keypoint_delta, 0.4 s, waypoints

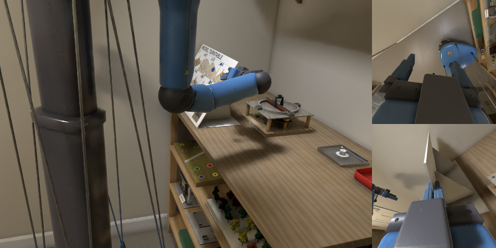R 166 308 1200, -37 19 91, 83 50 24, 7. L -478 393 1319, 0 100 0, 92 0 -40, 94. Base. Camera 1367, 1 39 92, 100 -4 0

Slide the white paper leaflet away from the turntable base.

R500499500471484492528518508 L500500500 B500500500
